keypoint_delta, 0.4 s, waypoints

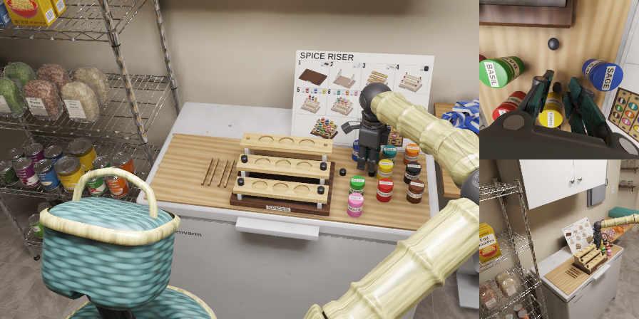R 302 1016 1041, 0 100 -1, 46 0 89, 31. Camera 1077, -6 68 73, 100 8 0

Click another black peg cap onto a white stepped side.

R500530499501501501501500501
